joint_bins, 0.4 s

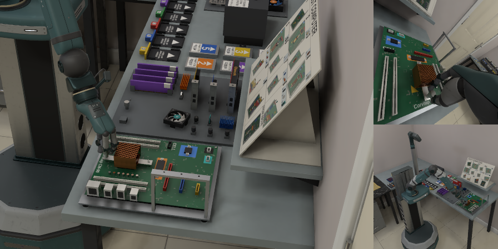R joints -43 46 102 -6 0, 495 420 58, 0 0 -100, 74 68 1, 0, tips 5 39 124, 27 56 124, 7 45 68. Torso joints 624. Base. Camera 1637 797 1040, -79 -11 -60, -16 99 2

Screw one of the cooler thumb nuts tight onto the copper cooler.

128 128 128 128 128 0 132 129 127 126 127 127 128 128 129 128 128 128 128
